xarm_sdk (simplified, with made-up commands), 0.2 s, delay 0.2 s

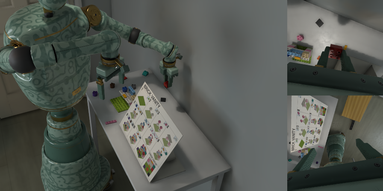R 465 -103 511, 0 0 -100, 0 -100 0, 110. L 438 401 213, 1 1 -100, 91 -42 0, 30. Base. Camera 1122 -869 1302, -43 64 -63, 83 56 2
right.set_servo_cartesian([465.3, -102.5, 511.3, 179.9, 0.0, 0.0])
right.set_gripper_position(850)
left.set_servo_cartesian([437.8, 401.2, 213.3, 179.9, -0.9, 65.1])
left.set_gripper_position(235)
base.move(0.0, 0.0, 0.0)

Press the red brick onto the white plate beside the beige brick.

right.set_servo_cartesian([465.1, -102.5, 511.5, 179.9, -0.1, 0.0])
left.set_servo_cartesian([341.9, 356.5, 234.4, 180.1, -0.3, 62.1])
left.set_gripper_position(0)
base.move(0.0, 0.2, 0.0)
